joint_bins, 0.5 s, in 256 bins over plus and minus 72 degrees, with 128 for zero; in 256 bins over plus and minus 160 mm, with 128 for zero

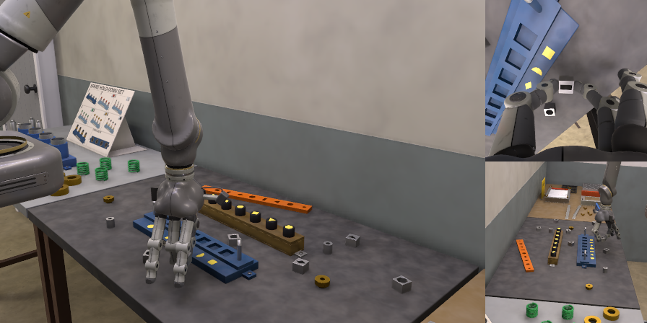R joints 23 35 -8 137 25 11 89, 358 -176 902, -1 0 -100, -85 -52 1, 22, tips 0 -24 175, 30 101 174, 0 21 178, -30 101 174. Torso joints 880. Camera -182 -915 1382, 67 69 -29, 71 -70 0

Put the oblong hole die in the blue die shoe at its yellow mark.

85 128 112 121 139 143 175 12 128 128 128 128 126 129 128 128 128 128 127 128 128
